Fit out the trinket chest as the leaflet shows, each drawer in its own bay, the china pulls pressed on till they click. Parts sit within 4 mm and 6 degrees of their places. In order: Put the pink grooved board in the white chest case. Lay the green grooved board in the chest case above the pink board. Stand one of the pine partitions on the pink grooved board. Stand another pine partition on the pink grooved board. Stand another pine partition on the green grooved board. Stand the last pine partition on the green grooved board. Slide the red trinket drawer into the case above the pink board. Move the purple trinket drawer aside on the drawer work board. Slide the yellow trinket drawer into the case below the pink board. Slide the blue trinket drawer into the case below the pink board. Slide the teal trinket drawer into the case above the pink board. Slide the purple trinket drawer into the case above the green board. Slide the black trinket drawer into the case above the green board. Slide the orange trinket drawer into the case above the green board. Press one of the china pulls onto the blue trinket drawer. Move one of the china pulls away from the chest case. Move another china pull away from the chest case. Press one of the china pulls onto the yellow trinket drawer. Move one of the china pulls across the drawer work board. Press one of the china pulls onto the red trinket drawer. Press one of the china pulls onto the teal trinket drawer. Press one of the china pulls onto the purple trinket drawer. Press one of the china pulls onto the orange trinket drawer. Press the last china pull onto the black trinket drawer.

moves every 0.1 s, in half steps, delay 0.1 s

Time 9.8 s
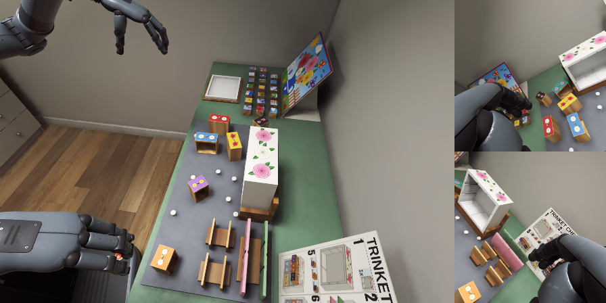C550 R453592276501600501599499515096t517487622i529606624m506607625r482607621e407562186 L447577404500600500401500484096t517513622i529394623m506393625r482393621e351580424

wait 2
Lr501511502
Lr504542495
Lr505563468
Lr504551450
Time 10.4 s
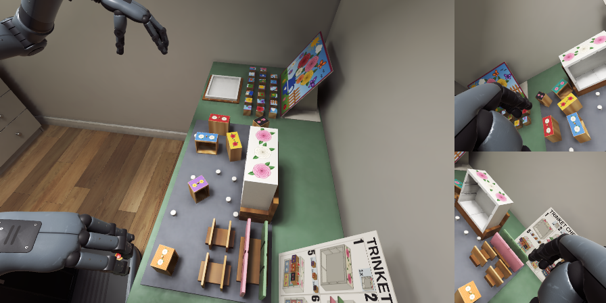C550 R453592276501600501599499515096t517487622i529606624m506607625r482607621e407562186 L447577404500600500401500484096t517513622i529394623m506393625r486438613e351580424

Lr501523457
hold
Lr500501493
Lr500499495
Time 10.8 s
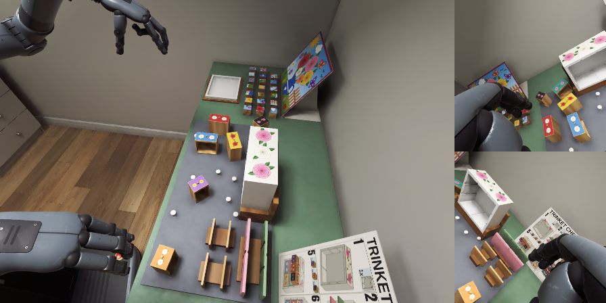C550 R453592276501600501599499515096t517487622i529606624m506607625r482607621e407562186 L447577404500600500401500484096t517513622i529394623m506393625r487461570e351580424

hold
Rr501490501
Rr504458495
Rr505437468
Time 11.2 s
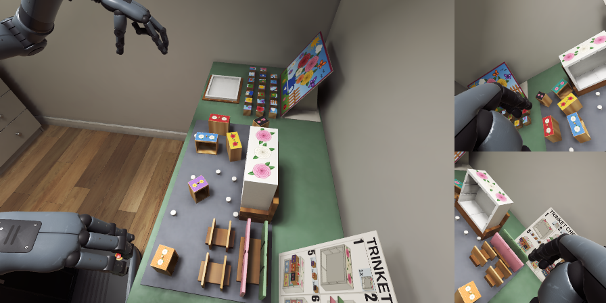C550 R453592276501600501599499515096t517487622i529606624m506607625r484590622e407562186 L447577404500600500401500484096t517513622i529394624m506393625r487460567e351580424

Rr503450449
Rr501478455
hold
Rr500500492
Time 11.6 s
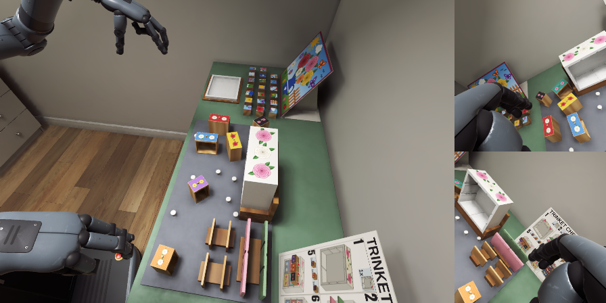C550 R453592276501600501599499515096t517487622i529606624m506607625r487540570e407562186 L447577404500600500401500484096t517513622i529394624m506393625r487460567e351580424

hold
B500500503
B500500511
B500500524
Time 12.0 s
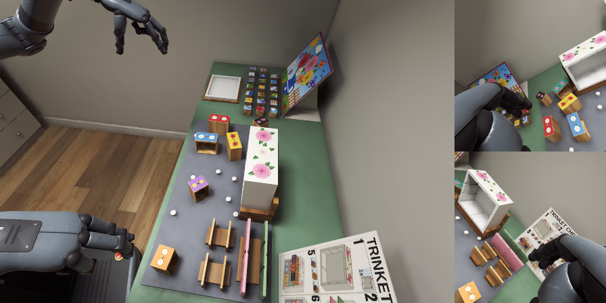C550 R453592277501600501599499516096t517487622i529606624m506607625r487540567e408562187 L446577405500600500401500483096t517513622i529394623m506393625r487460567e350580424

R499500503 L498500504 B500500537
B500500547
B500500555
R499498503 B500500562
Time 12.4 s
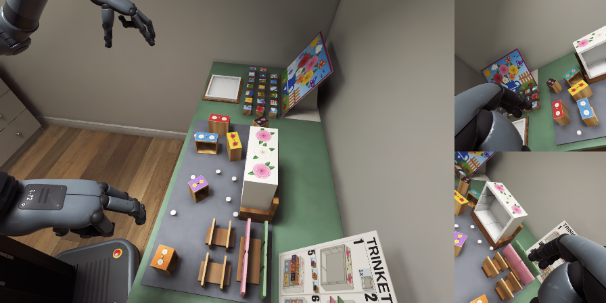C550 R455592293501600501596499529096t517487622i529606624m506607625r487540567e422562198 L430577419500600500404500470096t517513622i529394623m506393625r487460567e332580425

L497500499 B500500568
B500500574
R498500501 B500500578
L498500501 B500500579
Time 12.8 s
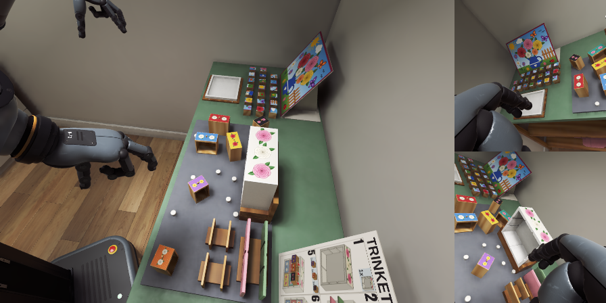C550 R452592319500600501587499549096t517487622i529606624m506607625r487540567e442562219 L401577437500600500413500450096t517513622i529394623m506393625r487460567e304580421

B500500578
B500500576
B500500573
B500500567
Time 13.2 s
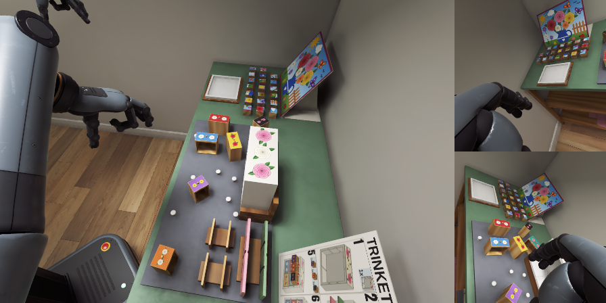C550 R444592346500600501573499568096t517487622i529606624m506607625r487540567e457562246 L367577448500600500427500432096t517513622i529394623m506393625r487460567e276580411

B500500559
B500500550
R501500497 B500500540
R502500496 L503498498 B500500531
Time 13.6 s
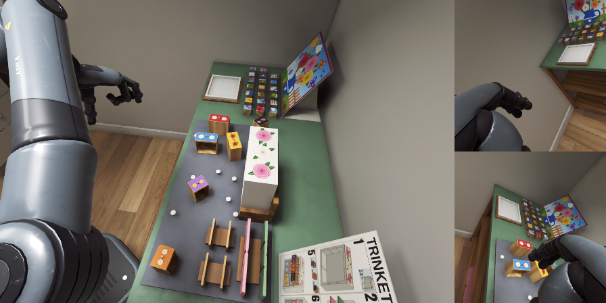C550 R434592363500600501562499579096t517487622i529606624m506607625r487540567e463562266 L342577452501600500439500421096t517513622i529394623m506393625r487460567e259580400

B500500520
L504500500
R503500498 L504500500 B506500500
B517500498
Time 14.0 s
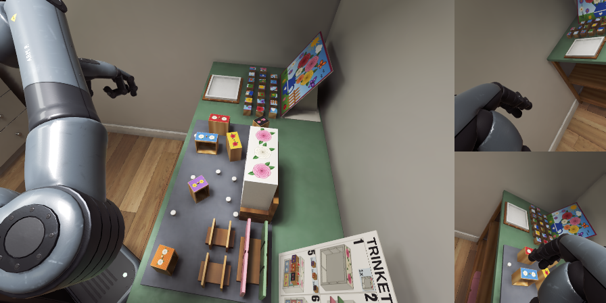C550 R432592366500600501559499581096t517487622i529606624m506607625r487540567e465562271 L337577452501600500442501419096t517513622i529394623m506393625r487460567e256580398

B530500499
B540500500
B550500500
B557500500
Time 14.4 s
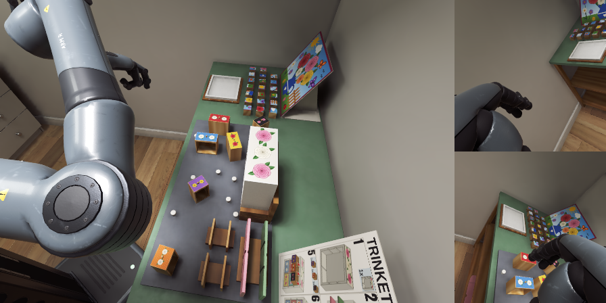C550 R443592380500600501559499581096t517487622i529606624m506607625r487540567e474562284 L347577465500600500442501419096t517513622i529394623m506393625r487460567e266580412

B561500500
B561500500
B559500500
B555500500
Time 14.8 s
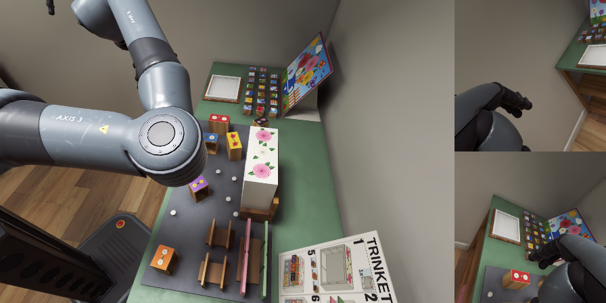C550 R459592402500600501559499581096t517487622i529606624m506607625r487540567e490562306 L363577487500600500442500419096t517513622i529394623m506393625r487460567e281580433

B548500500
B539500500
B527500500
B514500500
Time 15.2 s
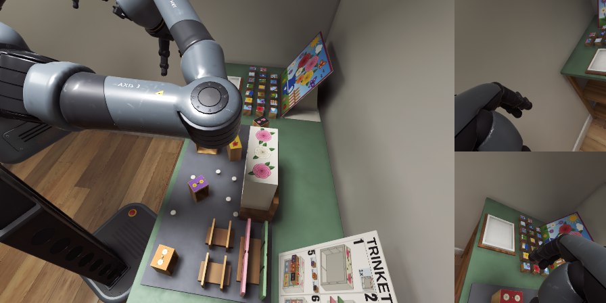C550 R469592417500600500559500581096t517487622i529606623m506607625r487540567e500562320 L374578502500600500442500419096t517513622i529394623m506393625r487460567e292580448

B504500497
B499500491
B499500481
B500500470
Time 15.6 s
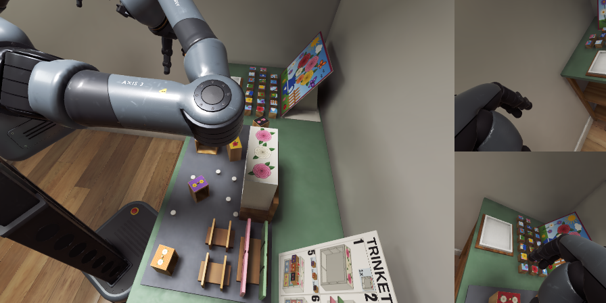C550 R470592413500600501561499579096t517487622i529606623m506607625r487540567e500562317 L377577502501600500440501420096t517513622i529394623m506393625r487460567e295580450

L507502503 B500500460
L508502502 B500500452
R502500496 B500500445
B500500439
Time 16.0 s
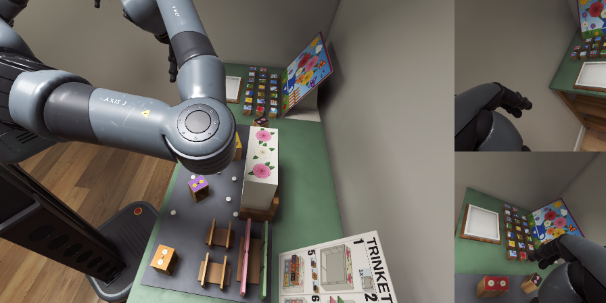C550 R480592400500600501571499570096t517487622i529606623m506607625r487540567e495562300 L400577500500600500429500430096t517513622i529394623m506393625r487460567e310580460

B500500433
B500500428
L503500501 B500500423
B500500421
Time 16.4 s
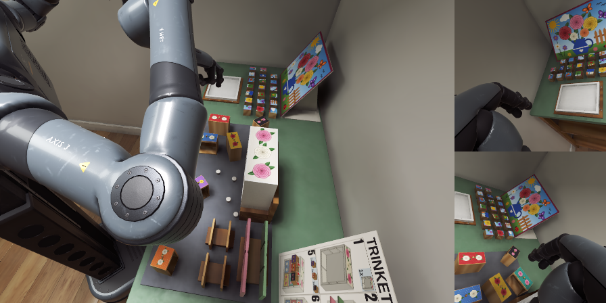C550 R488592375500600501585499553096t517487622i529606623m506607625r487540567e482562274 L432577490500600500416500446096t517513622i529394623m506393625r487460567e336580471

B500500419
R498500497 B500500419
L499500498 B500500420
B500500423
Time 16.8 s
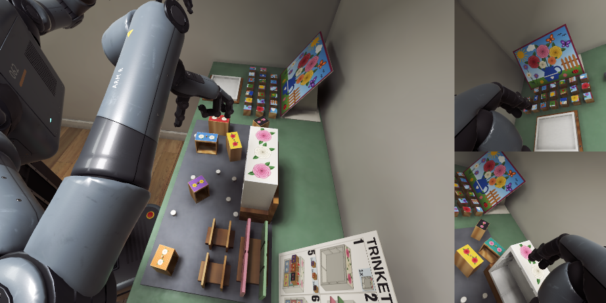C550 R491592346501600501595499531096t517487622i529606623m506607625r487540567e461562250 L465577471500600500405500468096t517513622i529394623m506393625r487460567e367580476

B500500427
B500500432
B500500437
L498498501 B500500443
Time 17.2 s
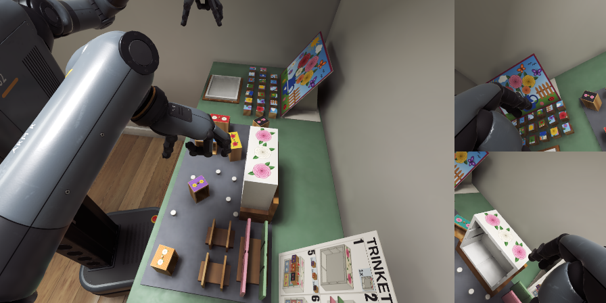C550 R488592321501600501599499510096t517487622i529606623m506607625r487540567e438562233 L489577449500600500401500489096t517513622i529394623m506393625r487460567e394580474

B500500452
L498500504 B500500461
R499498503 B500500470
R500498504 B500500478
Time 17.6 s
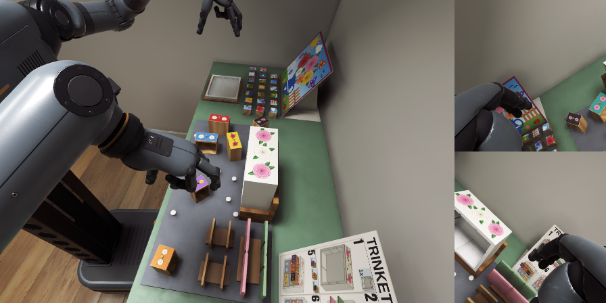C550 R484592306501600501600499498096t517487622i529606623m506607625r487540567e423562226 L501577433500600500400500502096t517513622i529394623m506393625r487460567e410580470

B500500488
R501500502 L498500501
hold
hold
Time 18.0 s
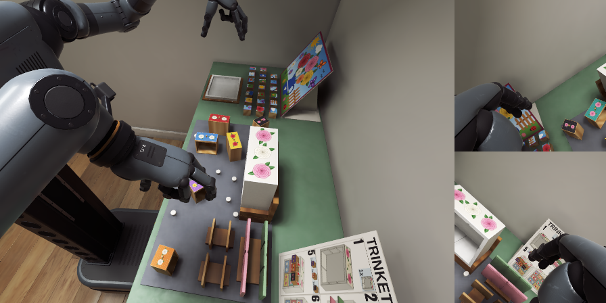C550 R483592304501600500600499495096t517487622i529606623m506607625r487540567e421562225 L503577431500600500400500504096t517513622i529394623m506393625r487460567e413580469

hold
hold
L500500500
hold
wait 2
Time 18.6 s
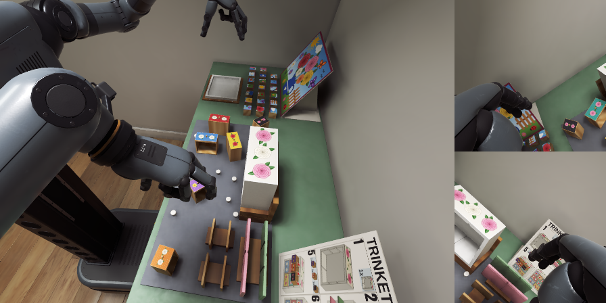C550 R483592304501600500600499495096t517487622i529606623m506607625r487540567e421562225 L502577431500600500400500504096t517513622i529394623m506393625r487460567e412580469

R499502506504502502500
R495504515512504504500
R492504526521504508500e499506498
R489504535532508513500e497506499
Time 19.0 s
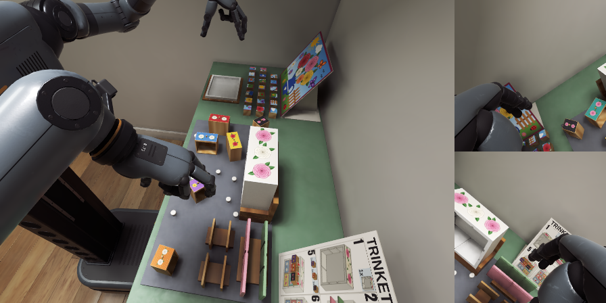C550 R482593308498600509600503494096t517487622i529606623m506607625r487540567e421563225 L502577431500600500400500504096t517513622i529394623m506393625r487460567e413580469

R488502545541512517500e497512499
R485500556550518523500e499516498
R484492562558522530500e498520501
R486480565567528536500e492518498
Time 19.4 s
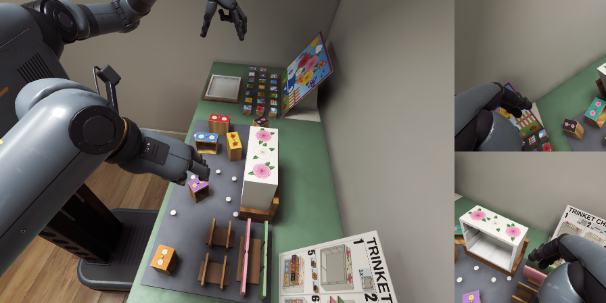C550 R479592321485588546596524486096t517487622i529606623m506607625r487540567e421566225 L502577431500600500400500504096t517513622i529394623m506393625r487460567e413580469

R492468566574534544500e493520500
R500456561579540552500e494526501
R512440554586546562500e491530501
R530430540589552572500e492532502
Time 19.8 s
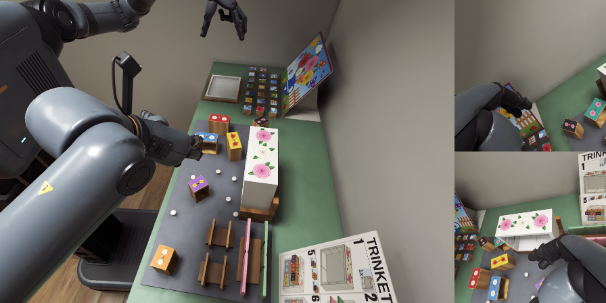C550 R479580336481537591573567488096t517487622i529606623m506607625r487540567e420571225 L502577431500600500400500504096t517513622i529394623m506393625r487460567e412580469

R552424520593556582500e489532502
R576422498597560593500e490536504
R598430472603562599500e489536505
R611448451603564599500e486536504
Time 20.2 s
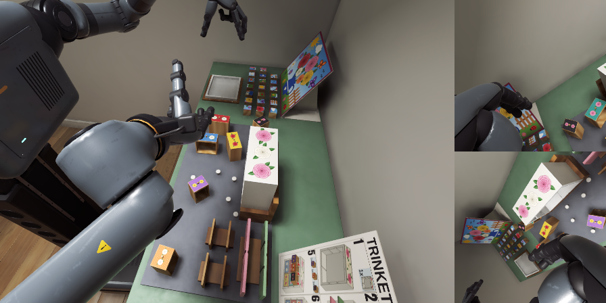C550 R496561336524465591517593531096t517487622i529606623m506607625r487540567e418578226 L502577431500600500400500504096t517513622i529394623m506393625r487460567e412580469

R608474436595560589500e487534506
R603500427589558579500e487532506
R594522423583558573500e490528506
R584536420579556571500
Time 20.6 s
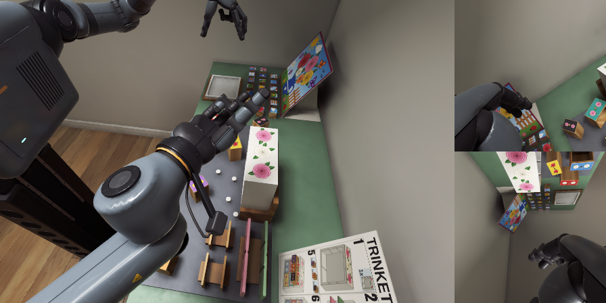C550 R521559318582454535494553584096t517487622i529606623m506607625r487540567e416585227 L502577431500600500400500504096t517513622i529394623m506393625r487460567e412580469

R573536420580554568500
R561522424585552565500e512516512
R551502438590550562500e526508515
R538488455591544559500e536496516
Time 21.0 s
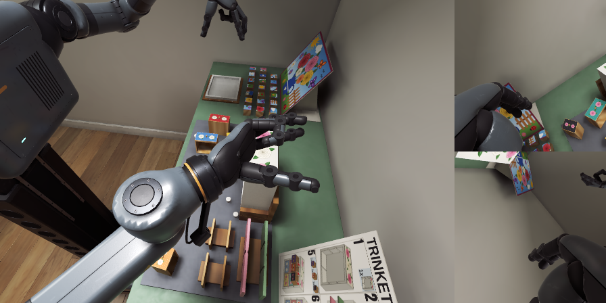C550 R536565300598498482518493598096t517487622i529606623m506607625r487540567e419587230 L502577431500600500400500504096t517513622i529394623m506393625r487460567e412580469

R524480471590540555500e541490517
R510482486587536554500e542488519
R499488498582534553500e542484519
R487500506574534551500e536484516
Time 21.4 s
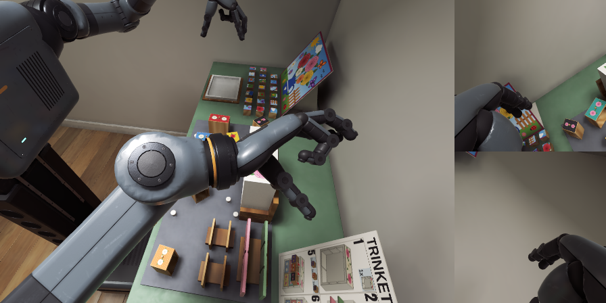C550 R539565296581553474555450567096t517487622i529606623m506607625r487540567e427585233 L502577431500600500400500504096t517513622i529394623m506393625r487460567e412580469

R480516505564534550500e530486514
R477532500554534549500e525486513
R473548491545536550500e518490510
R470560481535536549500e509498506
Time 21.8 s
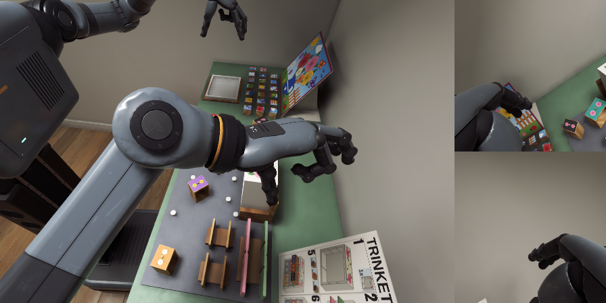C550 R533573296548587488586456527096t517487622i529606623m506607625r487540567e432582236 L502577431500600500400500504096t517513622i529394623m506393625r487460567e412580469

R469564477527534547500e505500504
R468564475522534543500e501500502
R468558475516530537500e500500500
R472548477510526531500e499500498
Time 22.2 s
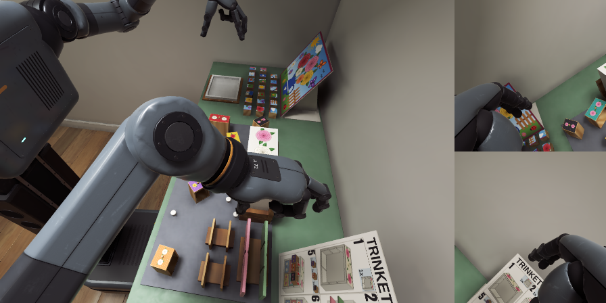C550 R525587291516599497599484498096t517487622i529606623m506607625r487540567e432583236 L502577431500600500400500504096t517513622i529394623m506393625r487460567e412580469

R475538482507520526500
R481526488504514518500
R488516491503510512500
R495508496
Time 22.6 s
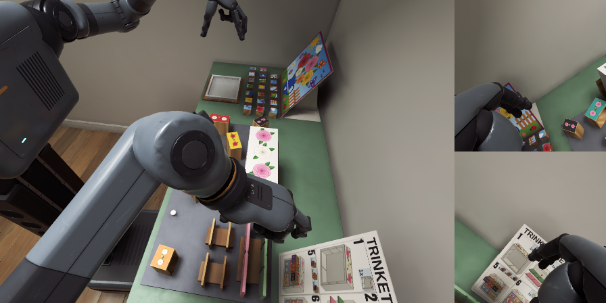C550 R520594288501600500599499486096t517487622i529606623m506607625r487540567e432583236 L502577431500600500400500504096t517513622i529394623m506393625r487460567e412580469

hold
R500500500
hold
Rt500501500 Lt500499500
R500514500t500506502i499494501m500494500 L500516496497506502500t500497501i500501500m500501500
R500536500t500511502i499489501m500488500 L498540489490518504500t500491503i500504502m500505501r500500498
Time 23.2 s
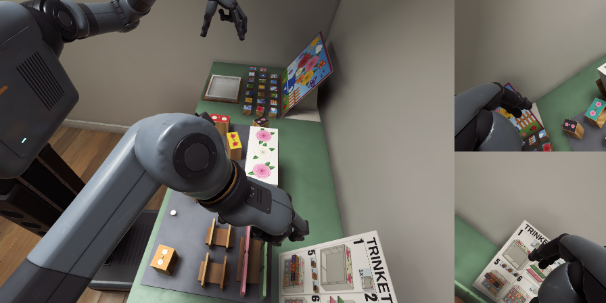C550 R520595288500600500599500485096t517487622i529606624m506607625r487540567e432584236 L502577431500600500400500505096t517513622i529394624m506393625r487460567e412581469

R500562500t500514501i499489501m500488500 L498566485483528506500t500499500i500501500m500501500r500500499
R500582500t500511500i499488500m500488500 L499586479477538509500r500500501
R500594500t500509499i499488500m500488500 L499598475474542511500r500500501
R500598500t500511500i499489500m500488500 L499604472473544510500
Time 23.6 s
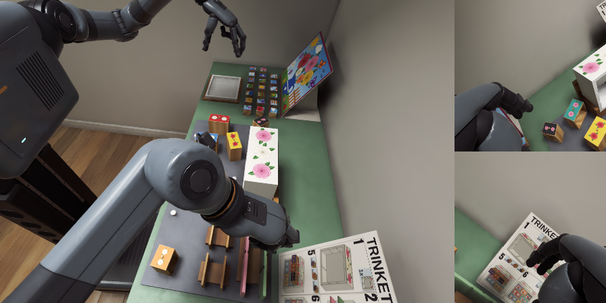C550 R520609288500600500599500485071t517503624i527590625m506591625r487540567e427590236 L502593426493599487404497528096t517510623i529399625m506395625r487460566e409592466

R498598501t500514500i499489500m500488500 L499604472473544510500t500501500
R498600501t500513500i499488500m500488500e479528504 L499602475476544510500
R500596500t500510500i499488500m500488500 L500586477479538508500
R500596500t500509500i499489500m500488500 L499572479481532507500
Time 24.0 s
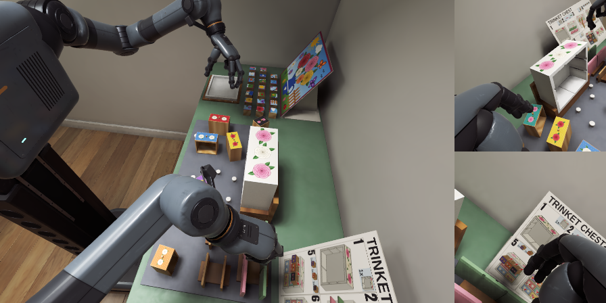C550 R520631288500600500599500485041t517518624i526575625m506576625r487540567e423597237 L501616420478594473419498559096t517512622i528400625m506394625r487460567e410601460

R498584501t500509500i499494500m500495500 L500546488489520505500
R497566499t500503500i500496500m500496500 L500518496
R497542499t500503500 L497502499500502500500
Rt500502499i500497499m500497499
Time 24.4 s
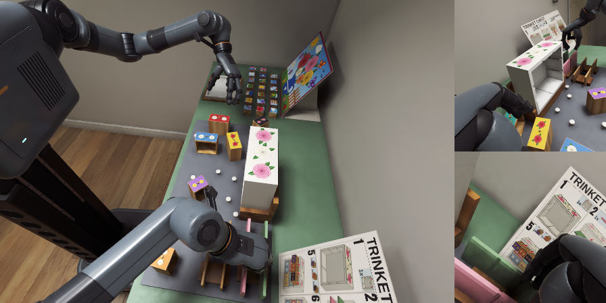C550 R520648288500600500599500485025t517525624i525566625m506567625r487540567e420602239 L501624418472591469427500568096t517511622i528400625m506394625r487460567e412603458

R500502500t500509498i500495499m500495499r500500497
Rt500501500i500501500m500501500r500500499
Rm500502501r500500501
hold
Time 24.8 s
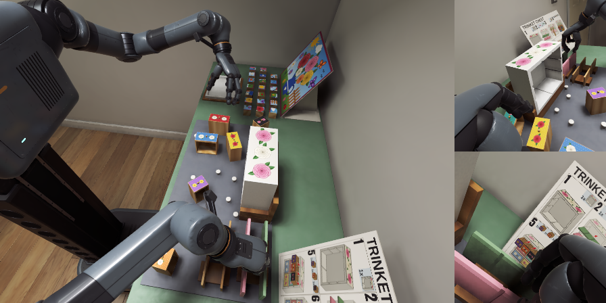C550 R520649288500600500599500485018t517530623i525564624m506565624r487540565e420603240 L501624418472591470427500568096t517511622i528400625m506394625r487460567e412603458

Rr500500501
hold
hold
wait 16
R502516499
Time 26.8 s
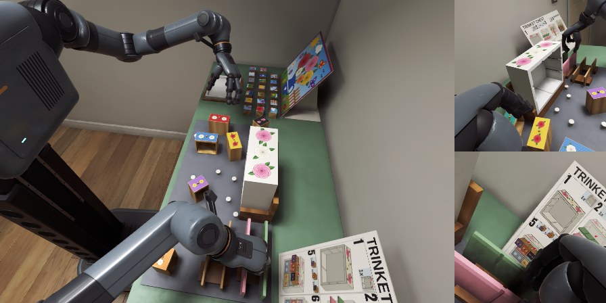C550 R520649288500600500599500485022t517528624i525566625m506566625r487540567e420603240 L501624418472591470427500568096t517511622i528400625m506394625r487460567e412603458

R503534501
R503542501
R502542499
R500536500
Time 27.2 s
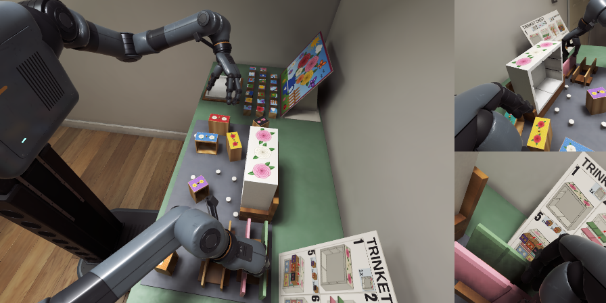C550 R521657288500600500599500485022t517528624i525566625m506566625r487540567e420605242 L501624418472591470427500568096t517511622i528400625m506394625r487460567e412603458

R500526500
R499512498
hold
hold
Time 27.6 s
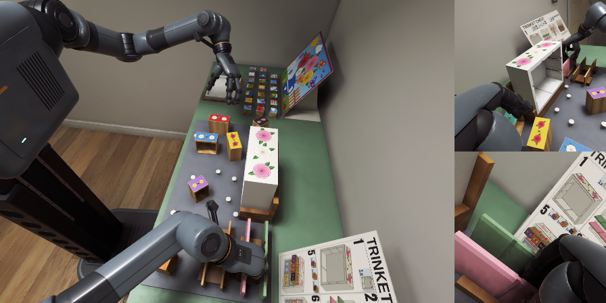C550 R521661288500600500599500485022t517528624i525566625m506566625r487540567e419607243 L501624418472591470427500568096t517511622i528400625m506394625r487460567e412603458

hold
R500500500t500504500i500496500m500495500
Rt500505500i500495500m500494500
Ri499495500m500494500
Rt500504500i499494500m500494500
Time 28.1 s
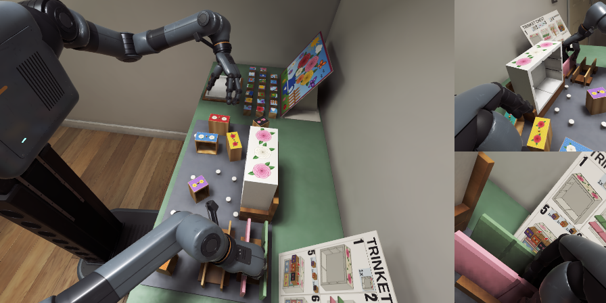C550 R521661288500600500599500485013t517532624i525562625m506561625r487540567e419607243 L501624418472591470427500568096t517511622i528400625m506394625r487460567e412603458

Rt500504500i499494500m500494500
Rt500504500i499494500m500494499
Rt500499500m500499499
Rt501510497i500495498m500495497r500500499
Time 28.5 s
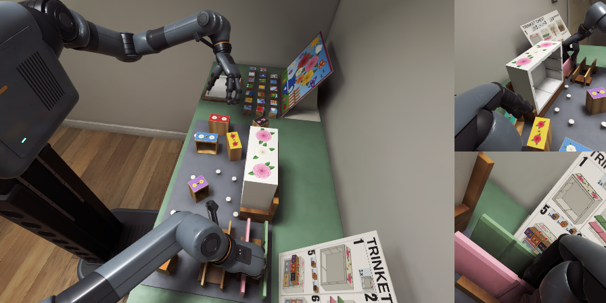C550 R521661288500600500599500485007t517533624i524556625m506557625r487540567e419607243 L501624418472591470427500568096t517511622i528400625m506394625r487460567e412603458

Rt502522492i499491496m500490495r500500497
Rt504533485i499486493m500485492
Ri499485493r500500497
Ri499484493m500484492r500500497
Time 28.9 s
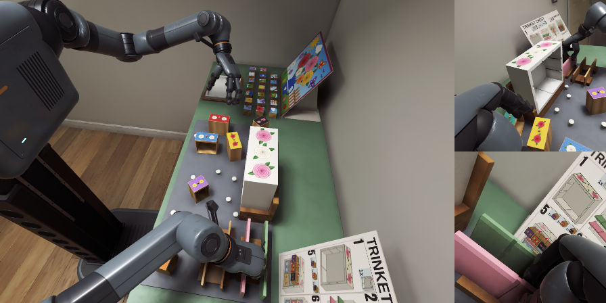C550 R521661288500600500599500485004t517536623i524556625m506556624r487540564e419607243 L501624418472591470427500568096t517511622i528400625m506394625r487460567e412603458

R500498500r500500497
R500492500r500500497
R500484500
R500478500r500501497e504486491
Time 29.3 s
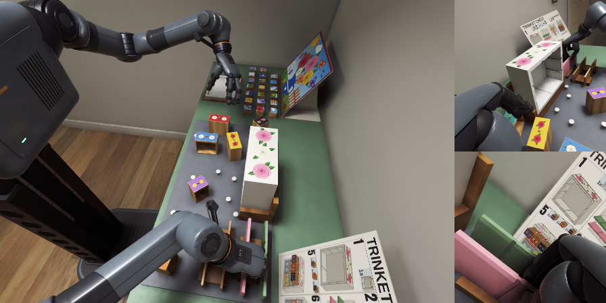C550 R521659288500600500599500485004t517536623i524556625m506556625r487540560e419606242 L501624418472591470427500568096t517511622i528400625m506394625r487460567e412603458

R498474501
R500474500
R500480500r500501498
R500490500
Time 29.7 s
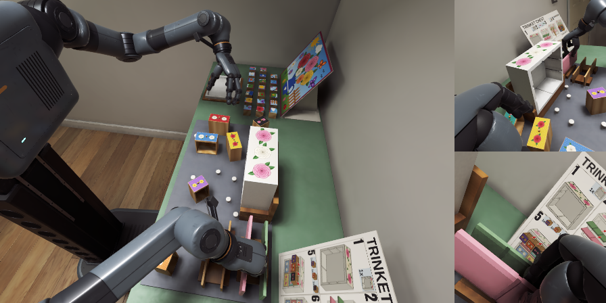C550 R521655288500600500599500485004t517536623i524556625m506556625r487542558e420604241 L501624418472591470427500568096t517511622i528400625m506394625r487460567e412603458

R500496500
hold
hold
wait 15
R494472509494492501500
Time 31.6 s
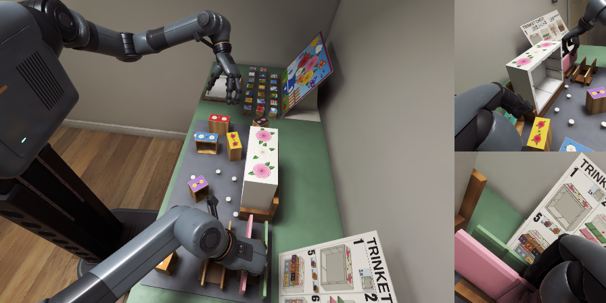C550 R521654288500600500599500485004t517536623i524556625m506556625r487542556e420604241 L501624418472591470427500568096t517511622i528400625m506394625r487460567e412603458

R487444520487484501500
R481420533478476502500
R477410542473470505500
R476406548468466506500
